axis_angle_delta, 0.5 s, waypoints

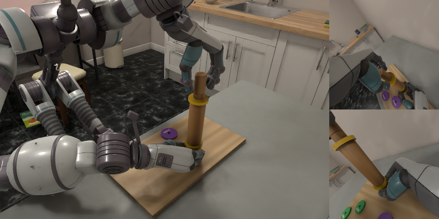R 825 -21 884, -15 87 -46, 98 18 0, 11, tips 23 35 153, 23 78 155, 9 56 79. L 820 -14 1103, -2 -1 -100, -27 -96 1, 40, tips 22 -28 153, 33 -88 154, 9 -88 154. Camera 1159 -514 1411, -56 62 -55, 73 68 2

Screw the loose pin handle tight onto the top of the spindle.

right position: 0.0 0.0 0.0; rotation: -0.84 0.20 -0.50 0.1; gripper: 0.0; thumb: 0.4 3.2 -1.1; index: 0.5 -2.8 -1.0; middle: 0.0 0.0 0.0
left position: 0.8 0.1 0.4; rotation: 0.03 -0.01 1.00 39.7; gripper: 4.0; thumb: 0.0 0.0 0.0; index: 0.0 -0.1 0.0; middle: 0.0 -0.1 0.0
